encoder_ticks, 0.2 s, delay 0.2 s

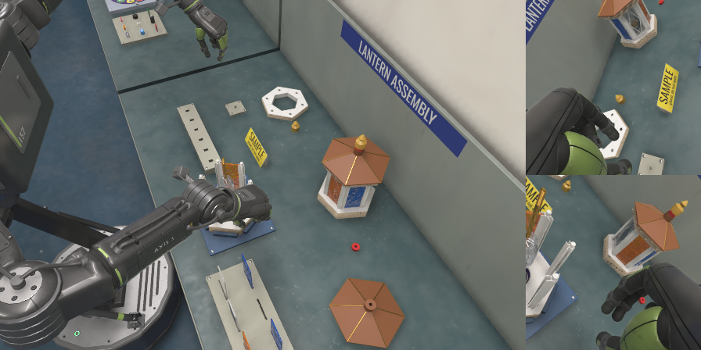R joints 95 51 -106 94 88 -40 6, 557 -196 956, 1 0 -100, 78 63 1, 18, tips 15 30 124, 24 64 125, 7 63 125, -10 41 66, -22 40 59. L joints 105 74 -107 102 96 -49 -4, 500 339 1010, 0 0 -100, -87 50 0, 12, tips 15 -27 125, 15 -66 125, 6 -43 74, -10 -40 66, -22 -39 59. Torso joints 442. Base. Camera 547 -664 1731, 6 60 -80, 100 -10 0
3128,2624,842,3117,3048,1591,2118,18,15,30,124,24,64,125,7,63,125,-10,41,66,-22,40,59,3247,2890,825,3205,3140,1486,2002,12,15,-27,125,15,-66,125,6,-43,74,-10,-40,66,-22,-39,59,442,0,0,2048

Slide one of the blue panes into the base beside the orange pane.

3096,2721,823,3170,2850,1630,2363,18,15,30,124,24,65,125,7,63,125,-10,41,65,-21,39,60,3249,2889,826,3203,3141,1484,2002,12,16,-28,125,15,-67,125,6,-43,75,-10,-40,66,-21,-39,59,441,0,0,2048
